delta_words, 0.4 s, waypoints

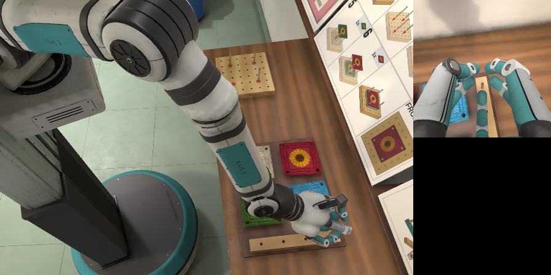R 265 816 248, 78 62 -6, -55 63 -55, 37, tips 0 -20 146, 19 -6 147, 12 17 146, -23 31 147, -19 -6 147. Camera 1755, -5 85 53, 100 6 0

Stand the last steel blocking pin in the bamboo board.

R left 1 down 57 near 1 open 1t500500500i499500500m500500500r500500500l499500500
